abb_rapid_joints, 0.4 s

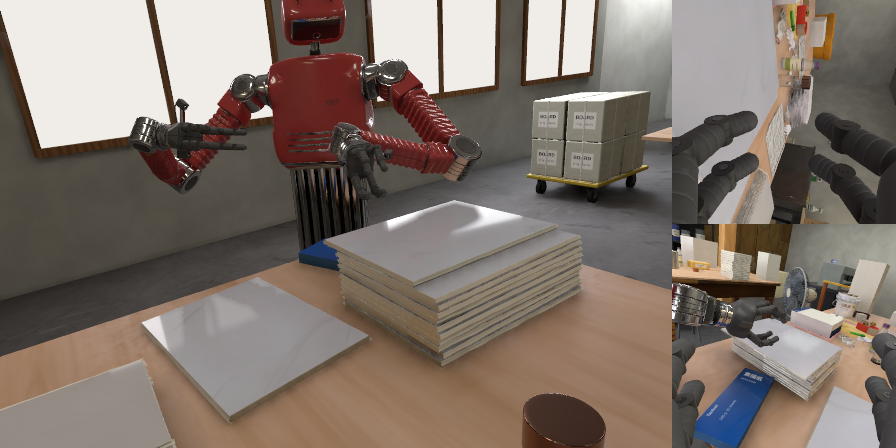R joints 36 36 -14 104 114 -65 27, 524 -121 335, 16 98 -7, 97 -15 21, 126, tips 18 -74 147, 18 74 147, -18 74 147, -18 -74 147. L joints 45 36 -59 125 -20 -102 -106, 572 238 227, 86 42 -27, 24 13 96, 42, tips 18 30 147, 18 -28 147, -18 -28 147, -18 28 147. Torso joints 433. Camera 1534 369 455, -92 -22 -31, -20 98 -9
T_ROB_R: MoveAbsJ [35.5,36.5,-14.3,104.1,114.5,-65.2,27.3], vmax, fine, tool0;
T_ROB_R: g_MoveTo 126.1;
T_ROB_R: Set_thumb [18.4,-73.8,146.7];
T_ROB_R: Set_index [18.4,73.6,146.7];
T_ROB_R: Set_middle [-18.4,73.6,146.7];
T_ROB_R: Set_ring [-18.4,-73.6,146.7];
T_ROB_L: MoveAbsJ [44.6,36.2,-58.5,124.7,-20.5,-102.4,-105.6], vmax, fine, tool0;
T_ROB_L: g_MoveTo 41.9;
T_ROB_L: Set_thumb [18.5,30.2,146.9];
T_ROB_L: Set_index [18.4,-27.7,146.9];
T_ROB_L: Set_middle [-18.4,-27.7,146.9];
T_ROB_L: Set_ring [-18.4,28.0,146.6];
Set_torso [433.2];

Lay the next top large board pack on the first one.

T_ROB_L: MoveAbsJ [38.2,30.7,-70.0,116.2,-40.4,-102.4,-96.2], vmax, fine, tool0;
T_ROB_L: g_MoveTo 40.0;
T_ROB_L: Set_thumb [18.4,28.2,146.9];
T_ROB_L: Set_index [18.4,-27.7,145.9];
T_ROB_L: Set_middle [-18.4,-27.7,145.9];
T_ROB_L: Set_ring [-18.4,27.8,145.9];
